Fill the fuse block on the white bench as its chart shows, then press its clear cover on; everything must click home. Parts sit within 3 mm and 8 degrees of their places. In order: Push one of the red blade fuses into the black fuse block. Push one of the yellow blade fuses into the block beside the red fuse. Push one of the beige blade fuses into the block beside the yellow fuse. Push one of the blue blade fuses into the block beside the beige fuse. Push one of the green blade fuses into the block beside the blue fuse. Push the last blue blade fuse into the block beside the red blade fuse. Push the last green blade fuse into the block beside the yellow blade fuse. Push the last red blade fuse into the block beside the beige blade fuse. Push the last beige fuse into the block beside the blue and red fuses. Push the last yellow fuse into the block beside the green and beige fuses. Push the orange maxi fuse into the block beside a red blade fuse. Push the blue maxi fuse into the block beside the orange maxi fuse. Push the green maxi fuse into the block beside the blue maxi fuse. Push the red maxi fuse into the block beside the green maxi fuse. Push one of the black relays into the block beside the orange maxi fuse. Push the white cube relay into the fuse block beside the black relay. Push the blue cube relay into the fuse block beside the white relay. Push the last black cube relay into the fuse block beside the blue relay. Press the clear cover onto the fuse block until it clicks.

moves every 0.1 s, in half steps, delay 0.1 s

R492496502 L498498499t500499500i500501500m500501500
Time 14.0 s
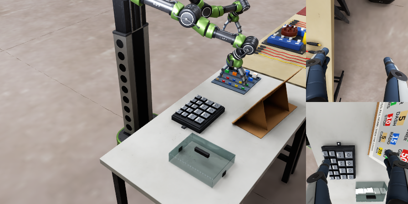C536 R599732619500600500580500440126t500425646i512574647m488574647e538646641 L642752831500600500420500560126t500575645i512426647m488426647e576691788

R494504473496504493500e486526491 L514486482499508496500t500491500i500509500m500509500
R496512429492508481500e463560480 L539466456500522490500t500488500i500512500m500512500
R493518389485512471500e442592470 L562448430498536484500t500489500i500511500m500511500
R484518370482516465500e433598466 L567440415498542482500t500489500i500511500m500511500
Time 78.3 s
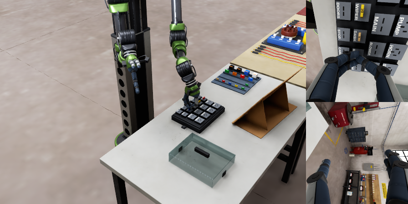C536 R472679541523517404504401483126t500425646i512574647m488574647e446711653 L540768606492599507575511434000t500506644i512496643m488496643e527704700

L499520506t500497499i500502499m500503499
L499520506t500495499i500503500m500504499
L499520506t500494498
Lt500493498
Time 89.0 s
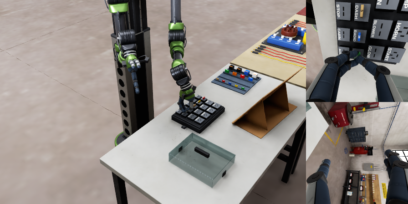C536 R472679541523517404504401483126t500425646i512574647m488574647e446711653 L532767597492599507574511434000t500506644i512493646m488498645e524700691

Li500512495m500505498
hold
hold
L500498500502484501500
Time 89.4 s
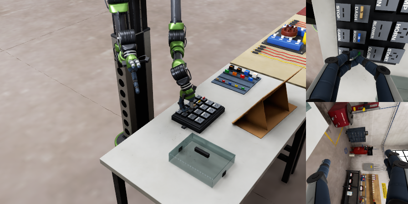C536 R472679541523517404504401483126t500425646i512574647m488574647e446711653 L532767597492599507574511434000t500506644i512493646m488498645e524700691

L500498500502470501500
L500498498505458503500
L500500500505456503500
L500498498505454503500
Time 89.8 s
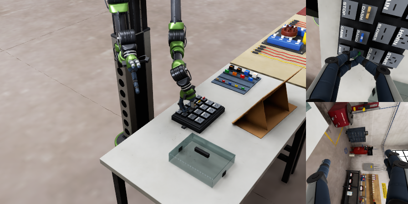C536 R472679541523517404504401483126t500425646i512574647m488574647e446711653 L532767597489599507586513451000t500506644i512493646m488498645e524698687

L502498500504454501500
L502498500504454501500
L500498500505454503500i500513494
L500498498505454503500
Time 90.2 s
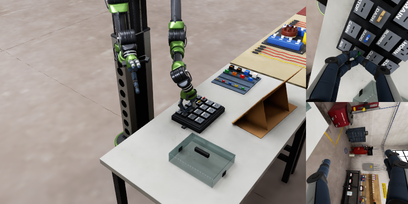C536 R472679541523517404504401483126t500425646i512574647m488574647e446711653 L532767596486599506596515477000t500506644i512493646m488498645e524694682

L500498498505458503500
L500498500502470501500
hold
L501500504
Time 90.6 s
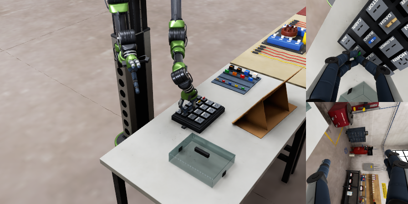C536 R472679541523517404504401483126t500425646i512574647m488574647e446711653 L532767596483598505599517496000t500506644i512494646m488498645e524692679

L500500502
hold
hold
hold
L499502504501496498500
